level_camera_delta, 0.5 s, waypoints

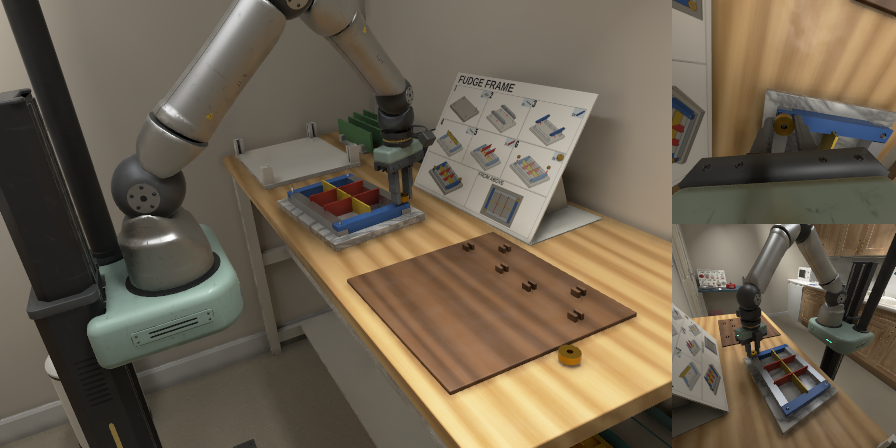R 92 452 1094, 0 100 0, -73 0 -69, 28. Camera 513, -5 42 91, 99 12 0

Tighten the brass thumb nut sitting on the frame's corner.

R500500500500622500472
